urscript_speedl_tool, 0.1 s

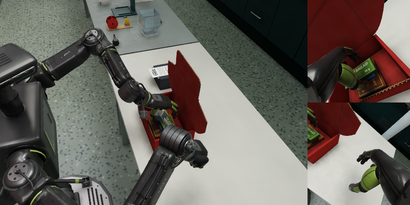R 105 704 454, -19 98 5, 87 14 47, 70, tips 15 4 125, 24 90 125, 6 89 125, -10 40 66, -21 39 60. L 50 777 709, 14 99 9, -94 16 -30, 67, tips 15 -6 124, 24 -87 125, 6 -88 125, -10 -40 66, -22 -40 58. Base. Camera 866, 1 70 72, 100 -1 0

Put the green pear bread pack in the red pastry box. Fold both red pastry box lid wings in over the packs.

speedl(in_tool([0.055, 0.010, 0.010, 0.32, 0.41, 0.48]), a=5) # right
rq_move(67) # right
set_thumb([0.000, 0.000, 0.000]) # right
set_index([0.000, 0.000, 0.000]) # right
set_middle([0.000, 0.000, 0.000]) # right
set_ring([0.000, 0.000, 0.000]) # right
set_little([0.000, 0.000, 0.000]) # right
speedl(in_tool([0.015, 0.005, -0.005, 0.09, 0.05, 0.00]), a=5) # left
rq_move(77) # left
set_thumb([0.000, 0.000, 0.000]) # left
set_index([0.000, 0.000, 0.000]) # left
set_middle([0.000, 0.000, 0.000]) # left
set_ring([0.000, 0.000, 0.000]) # left
set_little([0.005, 0.001, 0.012]) # left
set_base([0.000, 0.000, 0.00])
